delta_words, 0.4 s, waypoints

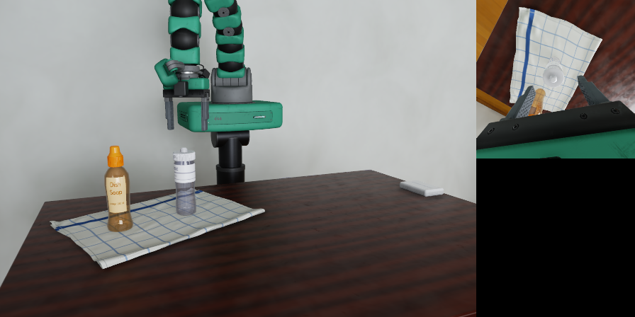R -134 108 987, -1 100 -1, 97 0 -25, 83. Camera 347, 0 20 98, 100 1 0

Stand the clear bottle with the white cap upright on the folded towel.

R right 42 up 48 away 32 tipaway 0
